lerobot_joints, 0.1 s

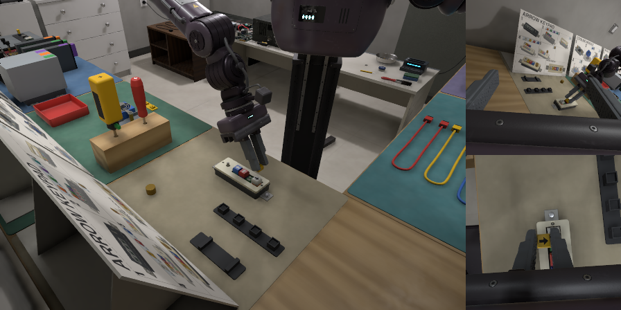R joints 105 50 -122 118 -39 -3 -87, 466 -93 69, 24 42 -88, 87 -48 0, 17. L joints -7 77 7 99 -27 52 -95, 528 299 272, 44 -90 -7, -82 -43 39, 110. Torso joints 684. Camera 1012 -11 501, -77 -20 -60, -25 97 0
{"right_j1.pos": 104.7, "right_j2.pos": 50.4, "right_j3.pos": -121.5, "right_j4.pos": 117.9, "right_j5.pos": -39.0, "right_j6.pos": -2.8, "right_j7.pos": -87.3, "right_grip.pos": 15, "left_j1.pos": -7.2, "left_j2.pos": 76.6, "left_j3.pos": 7.2, "left_j4.pos": 99.0, "left_j5.pos": -26.8, "left_j6.pos": 52.5, "left_j7.pos": -95.0, "left_grip.pos": 100, "t1.pos": 683.5}

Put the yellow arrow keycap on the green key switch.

{"right_j1.pos": 104.1, "right_j2.pos": 51.9, "right_j3.pos": -122.3, "right_j4.pos": 116.2, "right_j5.pos": -38.5, "right_j6.pos": -1.4, "right_j7.pos": -90.7, "right_grip.pos": 6, "left_j1.pos": -7.3, "left_j2.pos": 76.7, "left_j3.pos": 7.3, "left_j4.pos": 99.0, "left_j5.pos": -26.8, "left_j6.pos": 52.6, "left_j7.pos": -95.0, "left_grip.pos": 100, "t1.pos": 683.3}
